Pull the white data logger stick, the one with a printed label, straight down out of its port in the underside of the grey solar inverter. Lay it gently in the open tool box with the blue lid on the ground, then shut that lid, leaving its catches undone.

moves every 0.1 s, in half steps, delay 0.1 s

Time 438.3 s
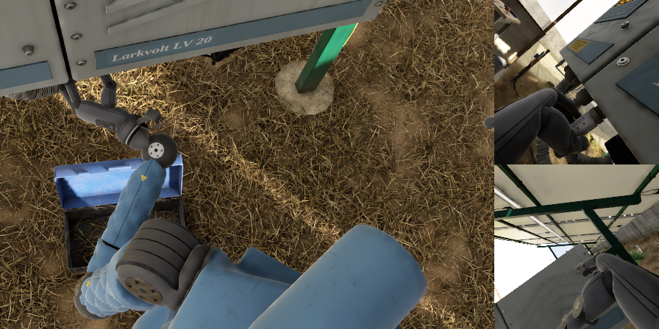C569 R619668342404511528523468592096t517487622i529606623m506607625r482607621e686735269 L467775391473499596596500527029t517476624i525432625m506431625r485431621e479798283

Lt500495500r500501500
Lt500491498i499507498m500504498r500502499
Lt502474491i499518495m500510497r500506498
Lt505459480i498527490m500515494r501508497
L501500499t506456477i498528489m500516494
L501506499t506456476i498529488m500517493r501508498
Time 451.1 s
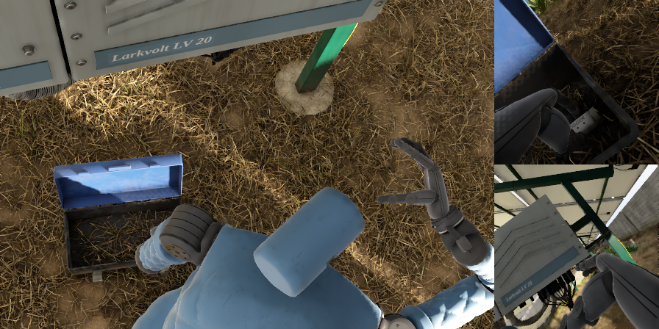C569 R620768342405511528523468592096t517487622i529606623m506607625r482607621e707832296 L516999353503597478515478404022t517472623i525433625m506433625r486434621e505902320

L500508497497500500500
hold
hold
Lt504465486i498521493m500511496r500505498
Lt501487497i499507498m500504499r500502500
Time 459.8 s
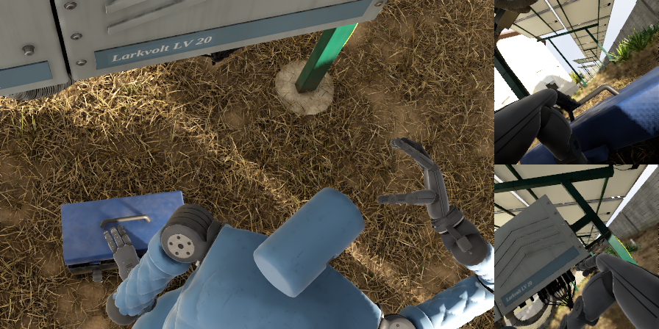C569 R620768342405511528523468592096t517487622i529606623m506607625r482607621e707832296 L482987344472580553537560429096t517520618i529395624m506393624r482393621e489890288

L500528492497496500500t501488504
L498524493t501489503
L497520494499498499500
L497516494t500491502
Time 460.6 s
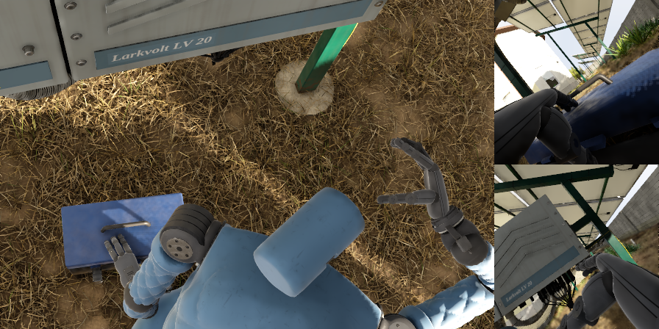C569 R620768342405511528523468592096t517487622i529606623m506607625r482607621e707832296 L483996338472582549540557428096t518506623i529395624m506393624r482393621e499897294

L499440499t499501499
L498422514501500501500t500505499
L497412530506500503500t500506499e440448468
L495406540510500504500
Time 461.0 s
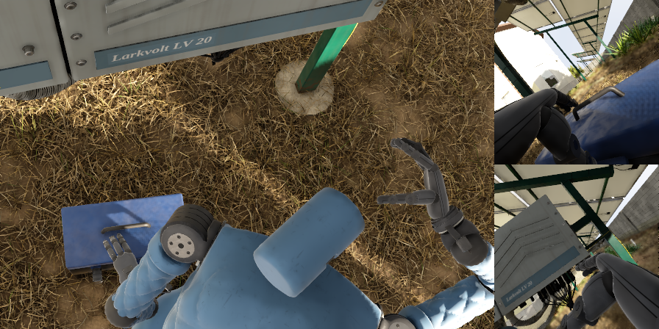C569 R620768342405511528523468592096t517487622i529606623m506607625r482607621e707832296 L483985338472583548540555427096t517508622i529395624m506393624r482393621e487887284

L494408544510502504500
L494412544510502504500
L495418540510500504500
L497436530507500504500
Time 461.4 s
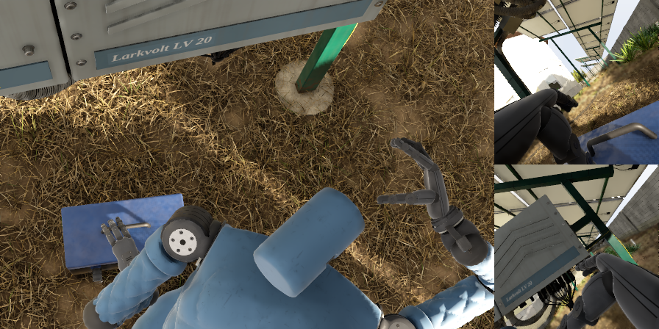C569 R620768342405511528523468592096t517487622i529606623m506607625r482607621e707832296 L481965347470579553538561431096t517513622i529395624m506393624r482393621e476876280

L498456520506500503500
L499476510
L500492503
hold
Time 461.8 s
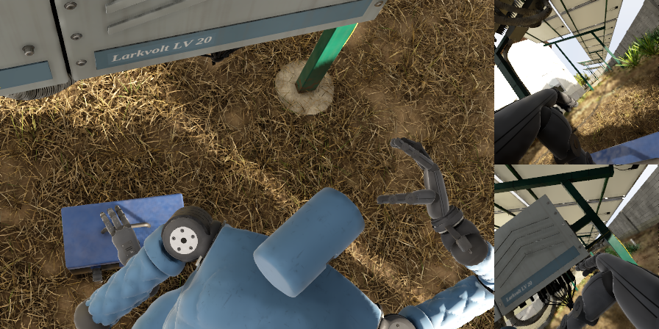C569 R620768342405511528523468592096t517487622i529606623m506607625r482607621e707832296 L481955352468577556537564433096t517513622i529395624m506393624r482393621e472872278

hold
hold
hold
hold
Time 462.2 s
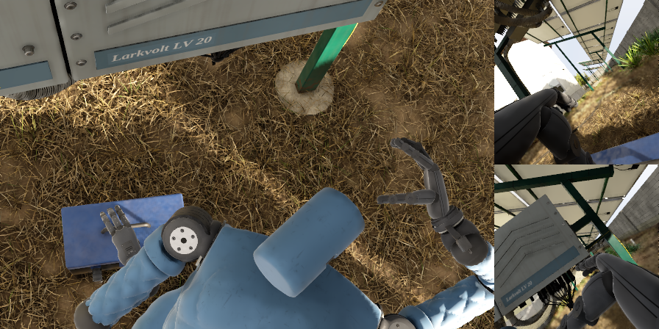C569 R620768342405511528523468592096t517487622i529606623m506607625r482607621e707832296 L481955353468576556537564433096t517513622i529395624m506393624r482393621e472872278

hold
hold
hold
hold
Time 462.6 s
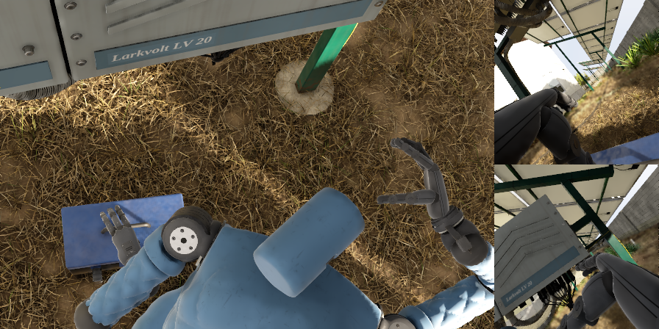C569 R620768342405511528523468592096t517487622i529606623m506607625r482607621e707832296 L481955353468576556537564433096t517513622i529395624m506393624r482393621e472872278

hold
hold
hold
hold
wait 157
done
